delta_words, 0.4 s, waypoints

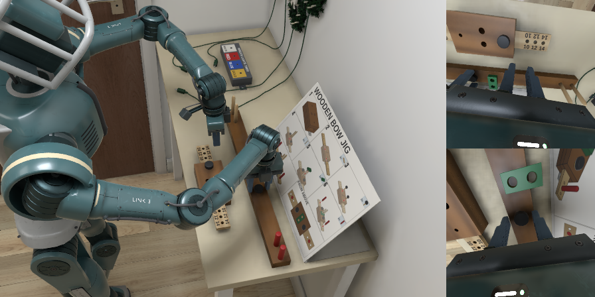R 138 1137 867, -1 100 0, 98 1 21, 43. L 10 1061 987, 7 100 1, -10 0 100, 21. Base. Camera 1185, 2 75 67, 100 -3 0

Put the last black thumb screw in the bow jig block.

R down 5 tipaway 0 L right 16 up 9 away 41 tipnear 4 ccw 44 tipright 4 B500500500
